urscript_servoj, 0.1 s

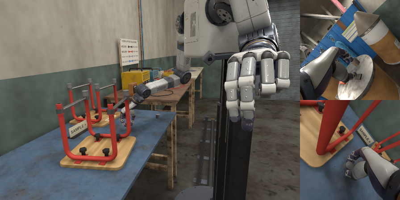R joints -8 26 -23 101 -3 -52 40, 436 -228 787, 0 0 -100, 100 -9 0, 20, tips 15 29 124, 24 64 125, 7 64 125, -10 41 58, -22 41 52. L joints -49 141 -51 136 -13 -87 -172, 287 603 1104, 28 49 -82, -61 -57 -55, 40, tips 15 -19 124, 23 -74 126, 6 -75 125, -10 -40 66, -21 -39 60. Torso joints 850. Base. Camera 462 830 1201, -15 -96 -25, -98 17 -4
servoj([-0.1423, 0.4490, -0.4064, 1.7609, -0.0464, -0.9101, 0.6966]) # right
rq_move(201) # right
set_thumb([0.015, 0.029, 0.124]) # right
set_index([0.024, 0.064, 0.125]) # right
set_middle([0.007, 0.064, 0.125]) # right
set_ring([-0.010, 0.041, 0.058]) # right
set_little([-0.022, 0.041, 0.052]) # right
servoj([-0.8544, 2.4679, -0.8821, 2.3703, -0.2214, -1.5167, -3.0079]) # left
rq_move(148) # left
set_thumb([0.015, -0.019, 0.124]) # left
set_index([0.023, -0.074, 0.126]) # left
set_middle([0.006, -0.075, 0.125]) # left
set_ring([-0.010, -0.040, 0.066]) # left
set_little([-0.021, -0.039, 0.060]) # left
set_torso([0.850])
set_base([0.000, 0.000, 0.0000])

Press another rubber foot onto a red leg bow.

servoj([-0.1414, 0.4492, -0.4067, 1.7600, -0.0461, -0.9095, 0.6963]) # right
rq_move(241) # right
set_thumb([0.016, 0.041, 0.121]) # right
set_index([0.023, 0.058, 0.124]) # right
set_middle([0.006, 0.059, 0.123]) # right
set_ring([-0.010, 0.042, 0.056]) # right
set_little([-0.021, 0.042, 0.051]) # right
rq_move(147) # left
set_ring([-0.010, -0.040, 0.065]) # left
set_base([0.000, 0.000, 0.0003])
